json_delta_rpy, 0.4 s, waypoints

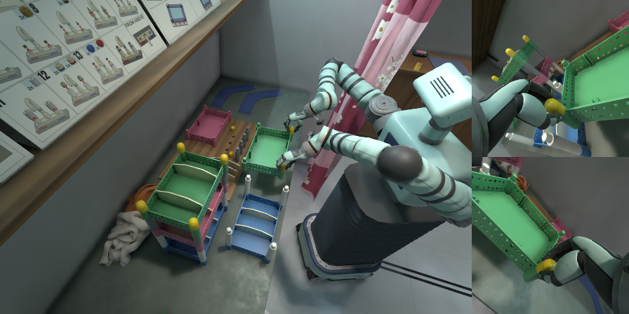R 441 -263 218, 0 1 -100, 94 -35 0, 17, tips 12 24 105, 21 52 106, 5 55 105. L 527 -40 217, 20 4 -98, -96 -17 -20, 17, tips 13 -25 104, 20 -57 105, 5 -54 105. Base. Camera 773 508 935, -6 -65 -76, -100 6 3

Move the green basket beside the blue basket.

{"right": {"position": {"x": 1.7, "y": -3.1, "z": -98.9}, "rotation": {"roll": -0.1, "pitch": -0.2, "yaw": 0.0}, "grip": 0.02, "thumb": {"thumb_x": 6.1, "thumb_y": 28.4, "thumb_z": -11.9}, "index": {"index_x": -3.0, "index_y": -16.5, "index_z": -6.1}, "middle": {"middle_x": -0.7, "middle_y": -13.5, "middle_z": -6.4}}, "left": {"position": {"x": 1.1, "y": -4.7, "z": -98.8}, "rotation": {"roll": 0.0, "pitch": -0.2, "yaw": 0.0}, "grip": 0.03, "thumb": {"thumb_x": 4.0, "thumb_y": -25.0, "thumb_z": -10.0}, "index": {"index_x": -2.1, "index_y": 16.0, "index_z": -5.3}, "middle": {"middle_x": -0.8, "middle_y": 14.7, "middle_z": -7.5}}}
